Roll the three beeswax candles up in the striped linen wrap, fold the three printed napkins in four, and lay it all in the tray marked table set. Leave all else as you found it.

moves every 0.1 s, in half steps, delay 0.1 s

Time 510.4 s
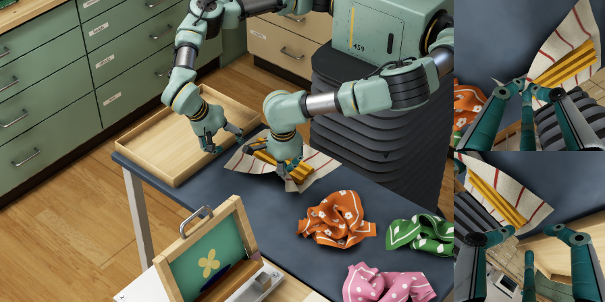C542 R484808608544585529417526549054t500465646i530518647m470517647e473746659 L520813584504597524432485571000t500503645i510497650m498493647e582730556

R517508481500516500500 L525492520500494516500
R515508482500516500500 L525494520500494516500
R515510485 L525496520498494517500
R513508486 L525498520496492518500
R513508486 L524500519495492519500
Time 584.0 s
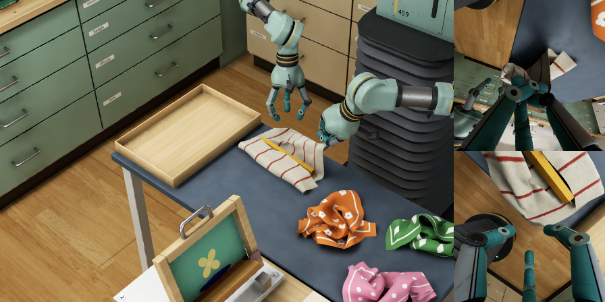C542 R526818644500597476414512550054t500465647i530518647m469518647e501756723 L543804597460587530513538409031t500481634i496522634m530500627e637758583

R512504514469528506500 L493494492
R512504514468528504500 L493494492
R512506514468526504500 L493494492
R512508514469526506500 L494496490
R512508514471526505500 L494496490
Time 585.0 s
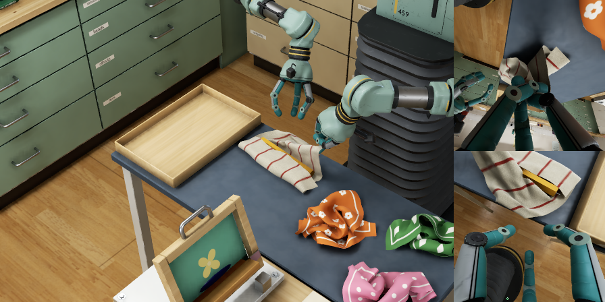C542 R528820647484584448430528566054t500465647i530518647m469518647e500767737 L541803593460587530513538408031t500481634i496522634m530500627e634757584

hold
hold
hold
L504496500
hold
hold
hold
L503498501
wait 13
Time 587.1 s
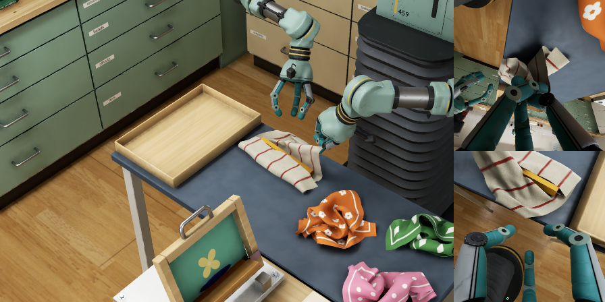C542 R528820647484584448430528566054t500465647i530518647m469518647e500767737 L541803593460587530513538408031t500481634i496522634m530500627e634757584

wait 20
R503502494497492502500t500494500i505503499m496503499
R503504485492484502500
R503508480489478501500i504502500m496502500
R502508478488476502500
R503508477488476502500
R502508476488474502500
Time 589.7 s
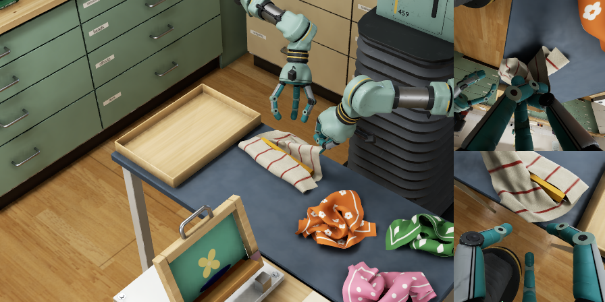C542 R529821644489581443424530557065t500459647i535520647m465520647e500769739 L541803593460587530513538409031t500481634i496522634m530500627e634757584

R502506476487474501500
R502508476487474501500
R503508477487474501500
R503508477485474502500
R503508477485474502500
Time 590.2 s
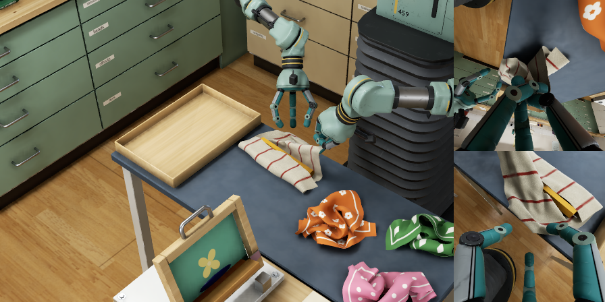C542 R529823639499576435415533540065t500459647i535520647m465520647e501772741 L541803593460587530513538408031t500481634i496522634m530500627e634757584

R502506476488476502500
R502506471
R504504466496490500500
R502504462
R503500464
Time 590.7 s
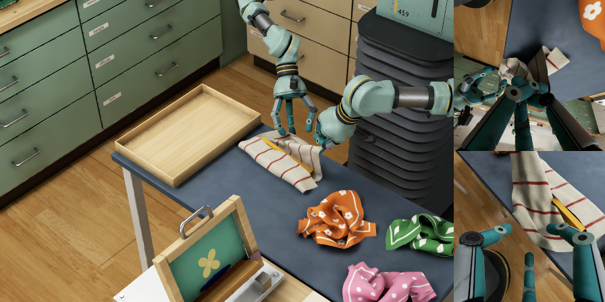C542 R529825634508571430410535525065t500459647i535520647m465520647e501774741 L541803593460587530513538408031t500481634i496522634m530500627e634757584

R502494471
R502484483
R502478492
R503476496
R503478494
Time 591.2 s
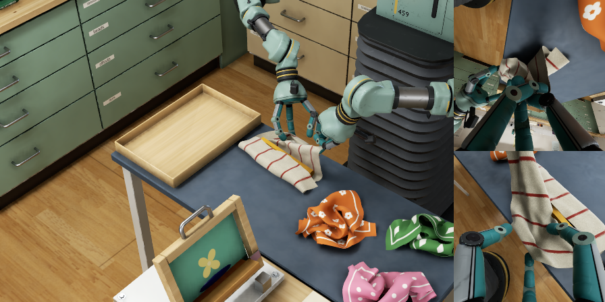C542 R529824628509571430410536524065t500459647i535520647m465520647e501774736 L541803593460587530513538409031t500481634i496522634m530500627e634757584

R501482490
R500484488
R499484489
R498484488
R498486488m503500499
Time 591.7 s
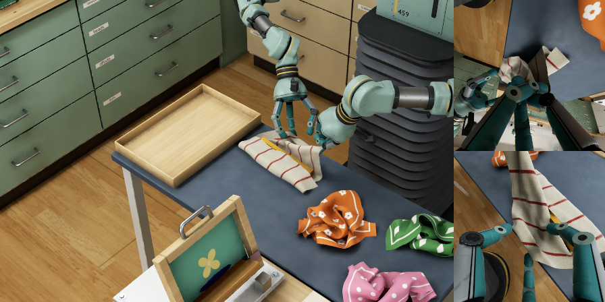C542 R529821627509571430410536524067t500459647i535520647m462520647e501773734 L541803593460587530513538408031t500481634i496522634m530500627e634757584

R497488486m506500499
R497490486m508500499
R498492488m511500499
Rm514499499
Rm516498499
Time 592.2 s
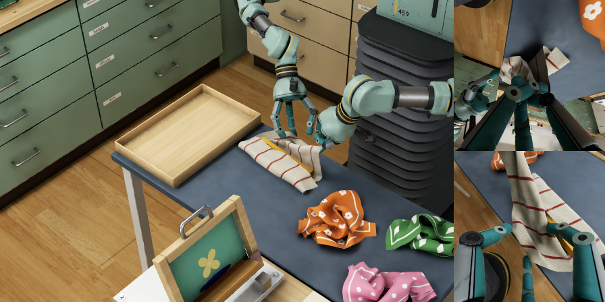C542 R529819625509571431410536525071t500459647i535520647m455521647e501771732 L541803593460587530513538408031t500481634i496522634m530500627e634757584

Rm518498499
Rm520498498
Rm522497498
R499494494m523497497
R500492496493500504500m524497497
R501492497m525497496
R500492500492498507500m526498496
R499490498m527498495
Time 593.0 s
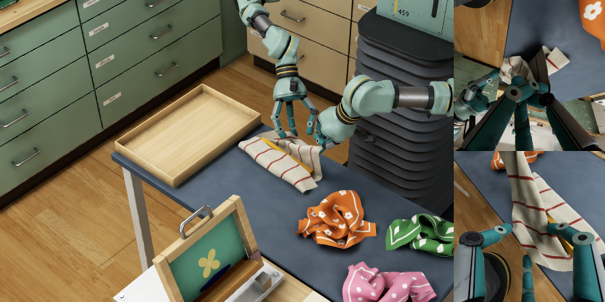C542 R529819625509571431410536525069t500459647i535520647m458520647e501772732 L541803593460587530513538408031t500481634i496522634m530500627e634757584

R497490495m526499495
R497490490m522500495
R503496496m492501502
R503496496m484502504
R502494495m484502504
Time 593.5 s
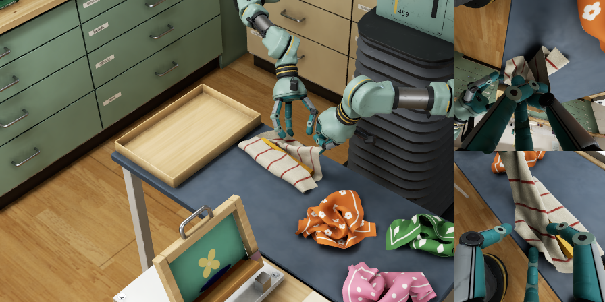C542 R529818624508570429409534523056t500459647i535520647m482519643e501772732 L541803593460587530514538409031t500481634i496522634m530500627e634757584

R500494491m491501501e499494487
R498496488e499494487
R497496490m498500500e499492487
hold
hold
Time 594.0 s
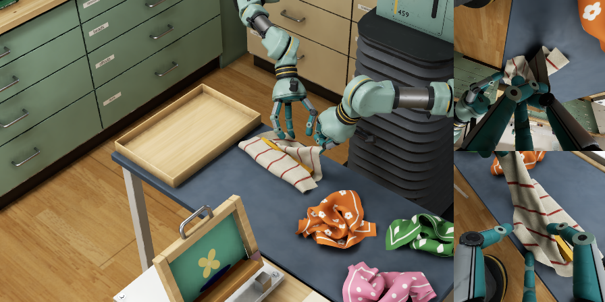C542 R528818622508570429409534523065t500459647i535520647m466520646e501771731 L541803593460587530513538409031t500481634i496522634m530500627e634757584

hold
R504498511500488500500
R505500520502476499500
R499500526503468498500
R494498526503466496500
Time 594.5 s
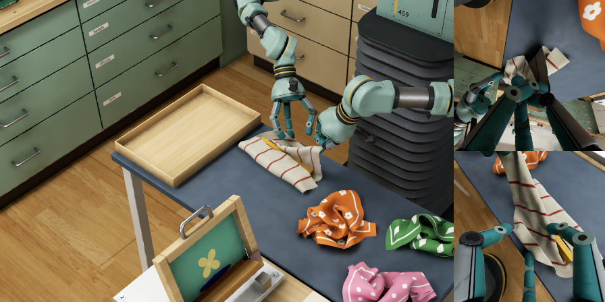C542 R528818623512570430408534519065t500459647i535520647m465520647e501770732 L541803593460587530513538409032t500481634i496522634m530500627e634757584

R484496525501476497500
R477498524
R474500519
R472500516500498500500
R479500503
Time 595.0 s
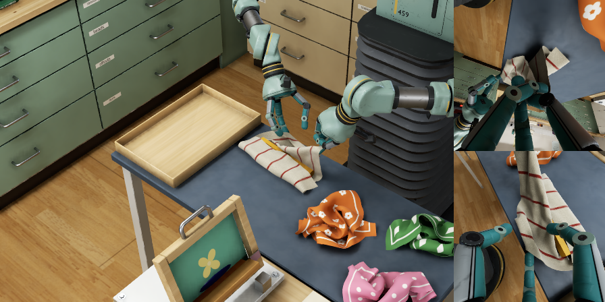C542 R525818628523570433407536505065t500459647i535520647m465520647e500767737 L541803593460587530513538409032t500481634i496522634m530500627e634757584

R484498493
R491498484
R495498480
R500498479
R504496482
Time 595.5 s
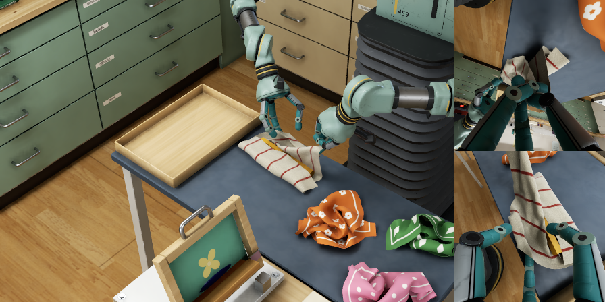C542 R521819627524570433407536504065t500459647i535520647m465520647e500767736 L541803593460587530513538408032t500481634i496522634m530500627e634757584

R509496483
R513494481
R517494481
R519494480
hold
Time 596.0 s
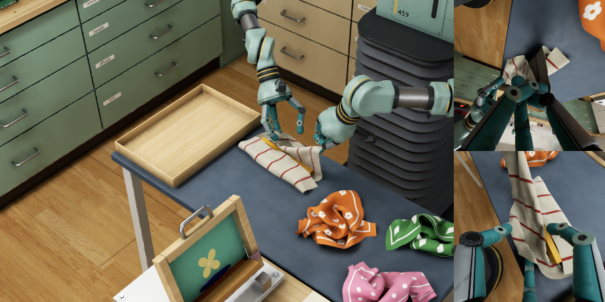C542 R522819623524570433407536504065t500459647i535520647m465520647e500767732 L541803593460587530513538408032t500481634i496522634m530500627e634757584

hold
hold
hold
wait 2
R510496497
R516496491
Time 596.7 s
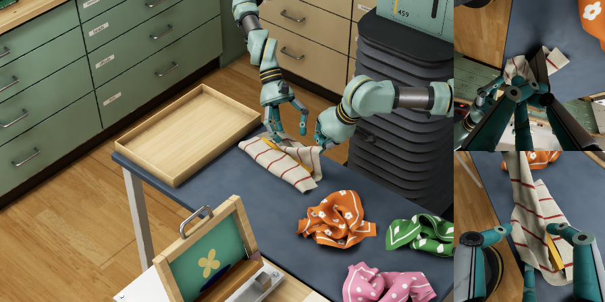C542 R524818621524570433407536505065t500459647i535520647m465520647e501767730 L541803593460587530513538408032t500481634i496522634m530500627e634757584

R517494490
R517492493501500502500
R515490498
R514488504
R514484508
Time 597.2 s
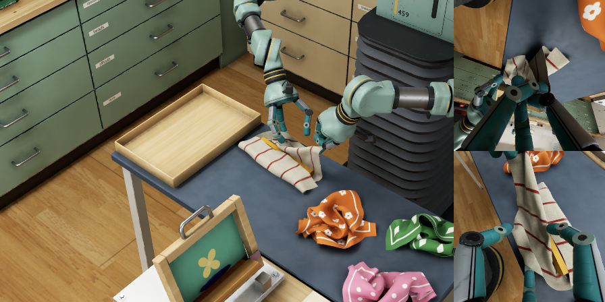C542 R527817620523571433407535505065t500459647i535520647m465520647e501767728 L541803593460587530513538409032t500481634i496522634m530500627e634757584

R516482512
R518482515
R519482517
R517484518
R517484518
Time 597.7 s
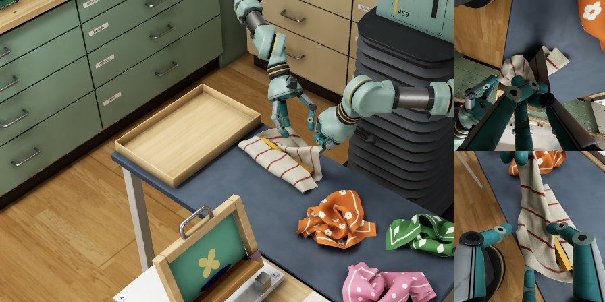C542 R529815622523571433406535505065t500459647i535520647m465520647e500765730 L541803593460587530513538409032t500481634i496522634m530500627e634757584

R520486519
R521488521
R523490521
R521490521
R516492516
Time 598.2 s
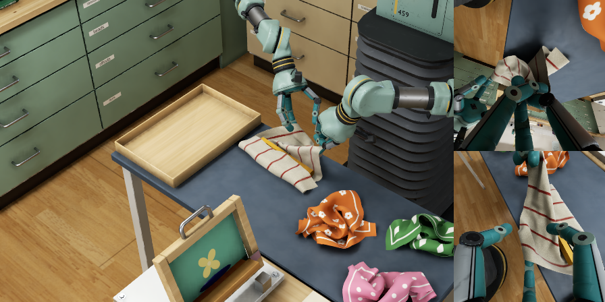C542 R533813626523571433406535505065t500459647i535520647m465520647e500764733 L541803593460587530513538409032t500481634i496522634m530500627e634757584

hold
hold
hold
R504498500
hold
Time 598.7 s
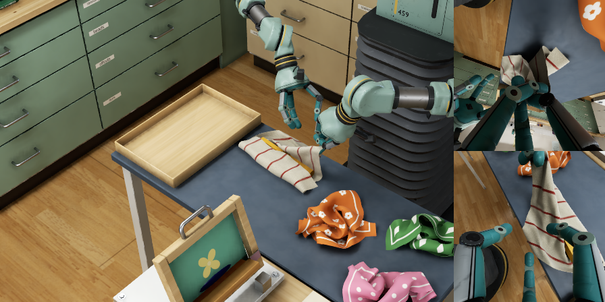C542 R534812627523571433406535505065t500459647i535520647m465520647e500764734 L541803593460587530513538409032t500481634i496522634m530500627e634757584

hold
R503498501
hold
R493498508500504500500
R477498520500510500500
R464500529502516499500
R455500534502520499500
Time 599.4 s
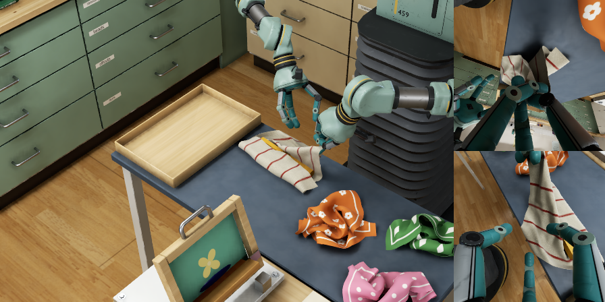C542 R532812629521571433407535507065t500459647i535520647m465520647e500764735 L541803593460587530513538409032t500481634i496522634m530500627e634757584

R456502532503522501500
R458504528501522502500
R463506521501522502500
R468508516500522500500e501500513
R474508510500518500500e501502506
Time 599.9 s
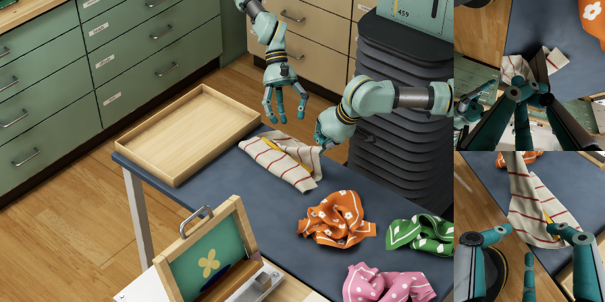C542 R523813634511572431409535521065t500459647i535520647m465520647e499765743 L541803593460587530513538408032t500481634i496522634m530500627e634757584

R477512504
R481516499
R482520496
R484520493
R485516490
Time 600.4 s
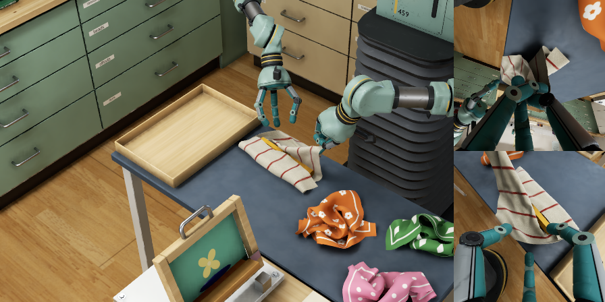C542 R518817634507572430410535527065t500459647i535520647m465520647e500765744 L541803593460587530513538408032t500481634i496522634m530500627e634757584

R489512488
R491506484
R498502480
R504498475
R509498472
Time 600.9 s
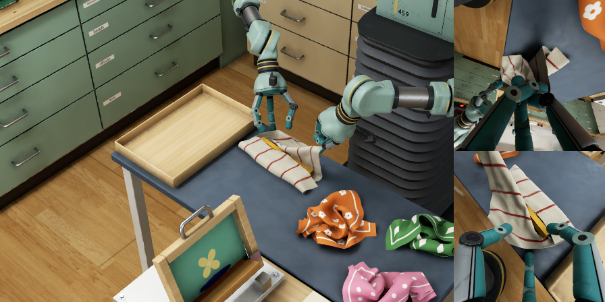C542 R515819631507572430410535527065t500459647i535520647m465520647e500767742 L541803593460587530513538408032t500481634i496522634m530500627e634757584

R512496473
R518496474
R521496479
R527496483
R529496486
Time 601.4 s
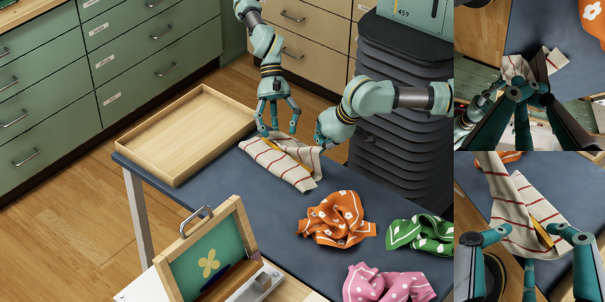C542 R518819626507572430410535527065t500459647i535520647m465520647e500768736 L541803593460587530513538408032t500481634i496522634m530500627e634757584

R532496487
R530494488
R532494487
R530494488
R529494486
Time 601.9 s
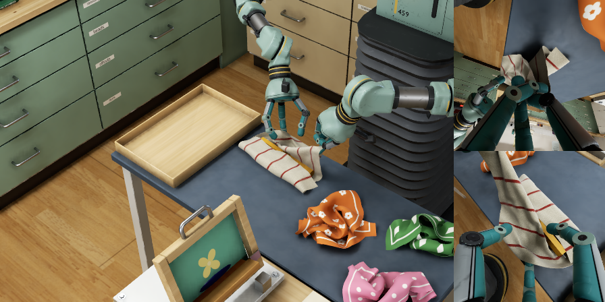C542 R524819623507572431410535527065t500459647i535520647m465520647e501769732 L541803593460587530513538408032t500481634i496522634m530500627e634757584

R529494486
R526494485
R524492486
R521492488
hold
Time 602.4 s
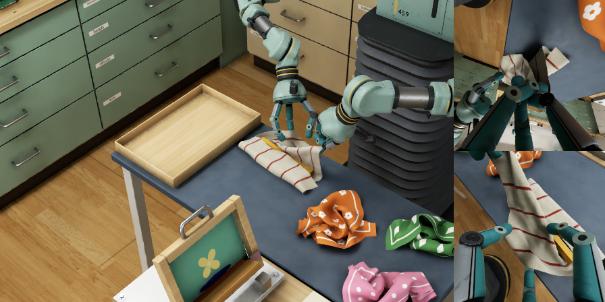C542 R529818620507572431410535527065t500459647i535520647m465520647e501769728 L541803593460587530513538409032t500481634i496522634m530500627e634757584

hold
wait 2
R508496502
R514496501503500501500
R518494499
R518492499
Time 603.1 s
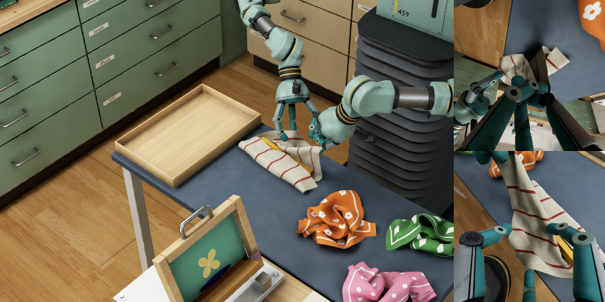C542 R530818620507572431410535527065t500459647i535520647m465520647e501769726 L541803593460587530513538408032t500481634i496522634m530500627e634757584

R513494499
R510496501
hold
hold
hold
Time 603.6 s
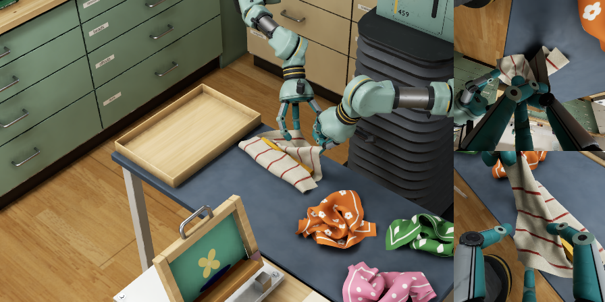C542 R532817620507572431410535528065t500459647i535520647m465520647e502769725 L541803593460587530513538409032t500481634i496522634m530500627e634757584

R502498503t500503500i497499500m502499500
Rt500504499i495497499m505497499
R501500506t500503500i497498500m503498500
R501500506t500502500i497498500m503499500
R502500508t500507499i491495498m508495498
R502498508t500504500i496498500m504498500
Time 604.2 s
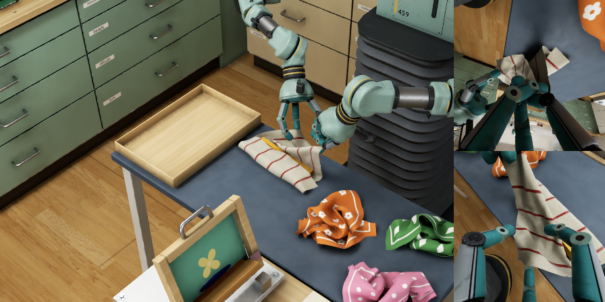C542 R532817620507572431410535528056t500463646i531518647m469518646e502769726 L541803593460587530513538409032t500481634i496522634m530500627e634757584

R502498508t500504500i496498500m504498500
R501498506t500503501i497498501m502499501
R501500506t500504501m503498501
R501500506t500504500i496498500m503498500
R501500506t500505500i496498500m504497500
